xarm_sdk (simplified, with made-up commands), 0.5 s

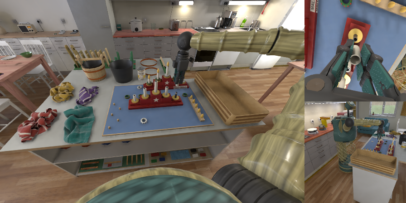R 651 -402 206, 0 0 -100, -97 23 0, 18. Base. Head -20 43. Camera 128 -30 593, 69 -25 -68, -34 -94 0
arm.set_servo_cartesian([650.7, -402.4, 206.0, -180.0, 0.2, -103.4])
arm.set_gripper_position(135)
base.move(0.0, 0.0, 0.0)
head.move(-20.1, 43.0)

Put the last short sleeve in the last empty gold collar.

arm.set_servo_cartesian([650.9, -408.7, 152.5, -179.7, 0.0, -103.4])
arm.set_gripper_position(99)
base.move(-0.1, 0.0, 0.0)
